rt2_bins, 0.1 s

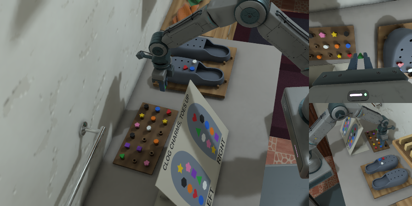R 633 -170 112, 1 0 -100, -31 -95 -1, 18. Base. Camera 564 863 1272, 7 -63 -77, -100 -1 -8

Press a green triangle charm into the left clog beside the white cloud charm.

0 118 113 131 129 129 130 220 128 128 128
